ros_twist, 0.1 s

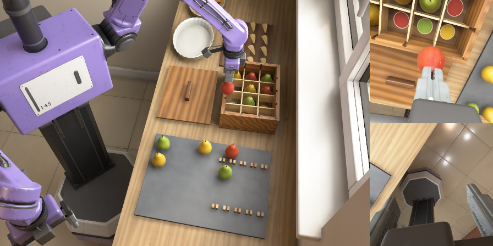R 553 -207 399, 0 0 -100, 0 -100 0, 94. L 323 524 208, 0 -1 -100, 74 -67 1, 3. Base. Camera 929 -111 1205, -45 33 -83, 60 80 -1

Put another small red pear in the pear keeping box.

right_twist: {linear: {x: 0.000, y: 0.000, z: 0.000}, angular: {x: 0.00, y: 0.00, z: 0.00}}
right_gripper: {position: 0.094}
left_twist: {linear: {x: -0.087, y: 0.175, z: -0.042}, angular: {x: 0.01, y: -0.01, z: 0.27}}
left_gripper: {position: 0.006}
cmd_vel: {linear: {x: 0.000, y: 0.000}, angular: {z: 0.00}}
